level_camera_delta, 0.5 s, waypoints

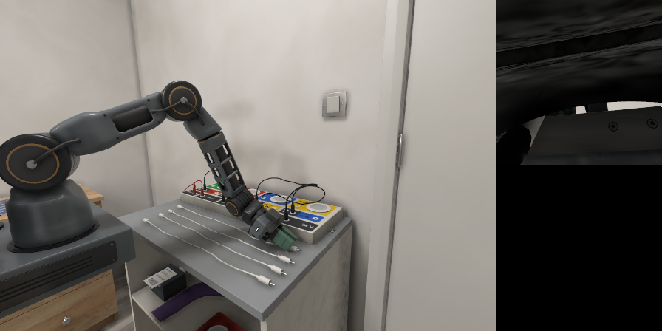R 105 337 601, 74 50 -44, 52 -1 86, 12. Base. Camera 1140, -1 18 98, 100 3 0

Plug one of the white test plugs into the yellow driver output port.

R497465503500500500488 B500500500
